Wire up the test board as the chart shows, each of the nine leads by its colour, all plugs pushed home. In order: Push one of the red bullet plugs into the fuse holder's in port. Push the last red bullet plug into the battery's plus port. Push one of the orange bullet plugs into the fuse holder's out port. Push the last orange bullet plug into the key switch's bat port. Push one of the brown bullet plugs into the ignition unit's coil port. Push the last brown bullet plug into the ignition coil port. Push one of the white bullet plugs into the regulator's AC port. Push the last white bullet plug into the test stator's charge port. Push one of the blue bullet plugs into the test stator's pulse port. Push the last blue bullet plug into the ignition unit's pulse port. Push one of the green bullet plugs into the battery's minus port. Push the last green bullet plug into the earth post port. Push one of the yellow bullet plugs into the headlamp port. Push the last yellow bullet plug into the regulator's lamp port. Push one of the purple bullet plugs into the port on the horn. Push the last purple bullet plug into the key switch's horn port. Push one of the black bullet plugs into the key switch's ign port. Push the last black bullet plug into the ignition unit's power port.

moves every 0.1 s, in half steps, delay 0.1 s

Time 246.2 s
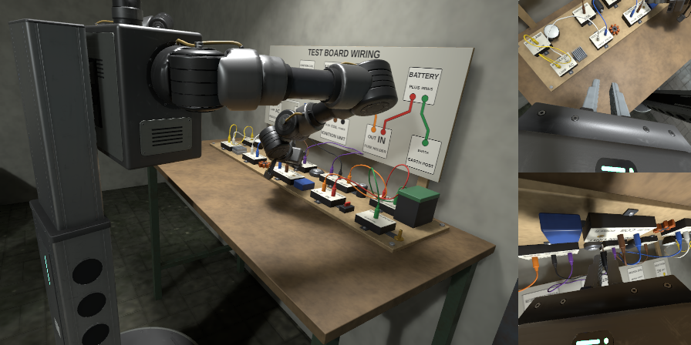C519 R537586519541553575412500548010e563513436 L446539584551585484469500405020e351493588

hold
R495510504503498501500e506522485
R499518503504498499500e505538477
R504518499e504540480
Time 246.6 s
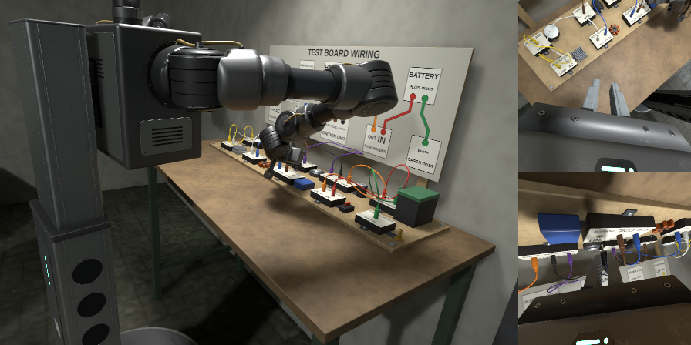C519 R537587519540553575412500547010e564515435 L446539585551585484469500405020e351493588

R504516499504498499500e502534487
R500518500e500530494
R500520500e499532496
R500524500e497532497
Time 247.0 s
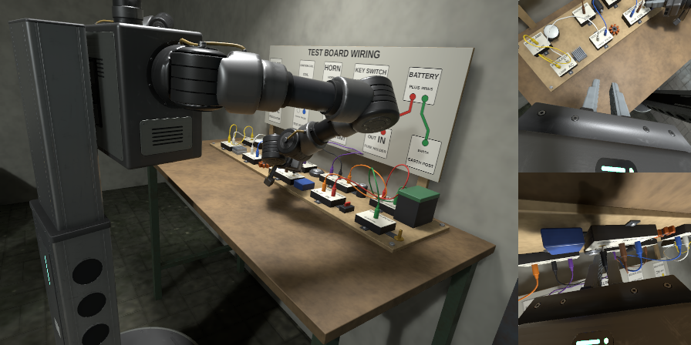C519 R537590519540551577411500546010e564522432 L446539584551585484469500405020e351493588

R500524500e497530497
R500526500498500501500e496528495
Re498530488
R499512498
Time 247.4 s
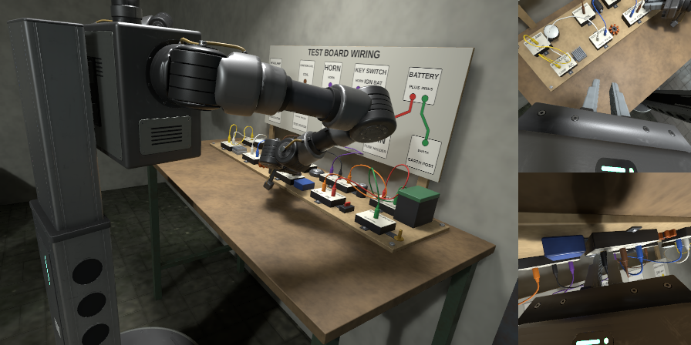C519 R537593519540549577411500547010e563527431 L446539584551585484469500405020e351493588

R499506498e502512487
R499504498e502508487
hold
hold
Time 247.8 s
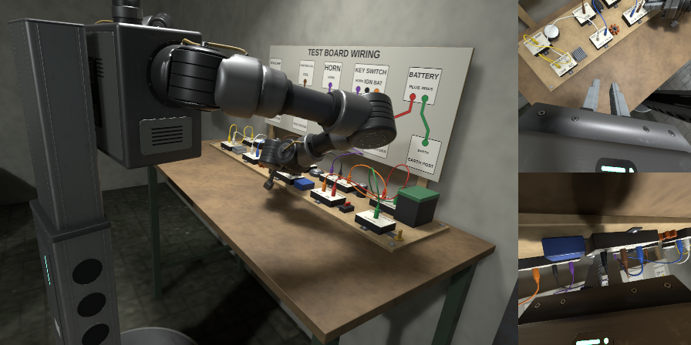C519 R537593519540550577412500547010e564530429 L446539584551585484469500405020e351493588

R500504500498500501510
hold
hold
hold
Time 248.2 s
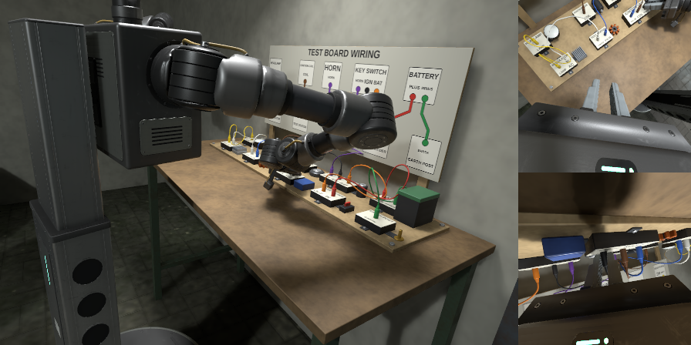C519 R537593519540550576412500547011e564530428 L446539584551585484469500405020e351493588

R496498495
R488484477e502514476
R480468460e503530459
R481462464e502526457
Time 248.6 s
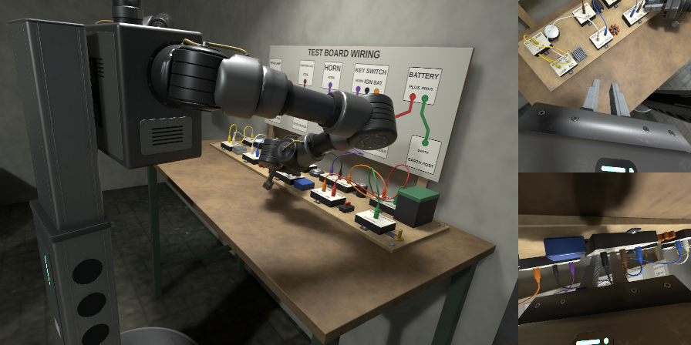C519 R536592517540551576412500547020e564531427 L446539585551585484469500405020e351493588

R488464479e504504473
R492466488e506480487
R489468493e508438516
R487470492501498502500e506380555
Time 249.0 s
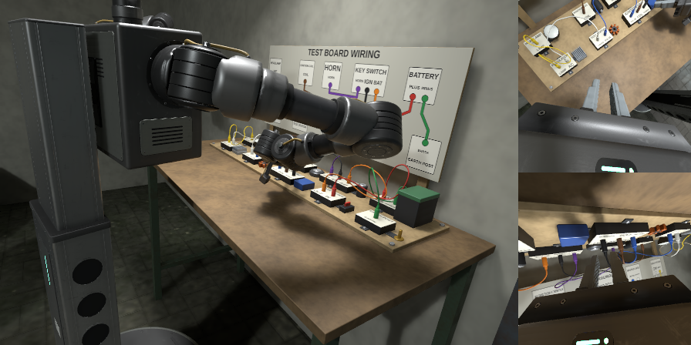C519 R534586511540551576412500547020e565532420 L446539584551585484469500405020e351493588

R484470491e484320609
R494470483e450284644
R507478483497504499500e434332611
R510492486e459418554
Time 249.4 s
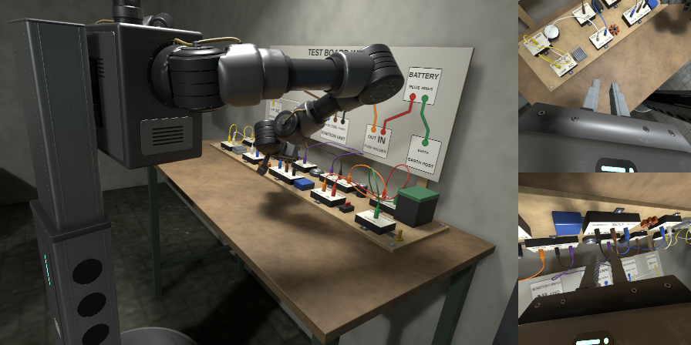C519 R531577510538550577411498545020e561500439 L447539584550585484469500405020e351493588

Re482474521
R508506491
R505502496499500498500
hold
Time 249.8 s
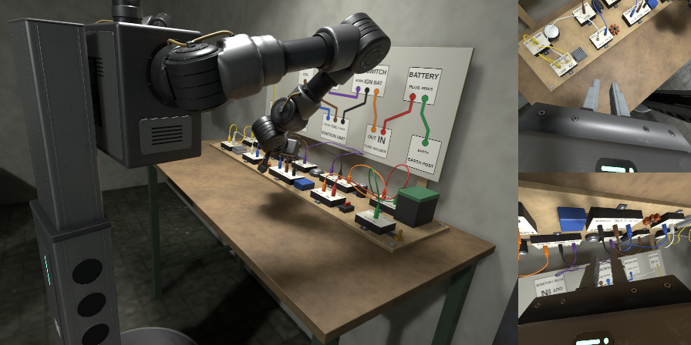C519 R532576508540551576412499547020e556489446 L447539584551585484469500405020e351492588

hold
R497492503e466460537
R504480505e438430561
R509470508e438430555
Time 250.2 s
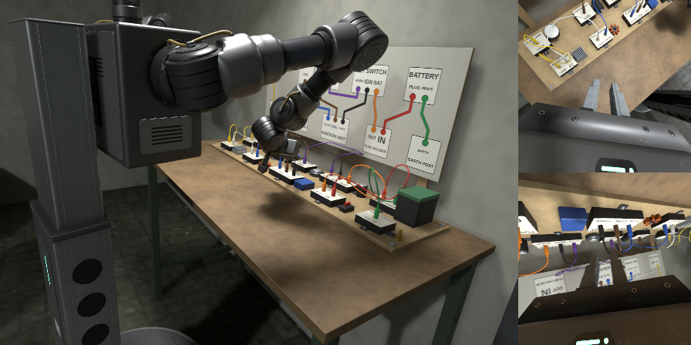C519 R532576509540551576411500546020e554487449 L446539584551585484469500405020e351492588

R509472508e455448530
R515462514499504503500e472450505
R532438533501508508500e498448463
R544420542503516516500e513452439
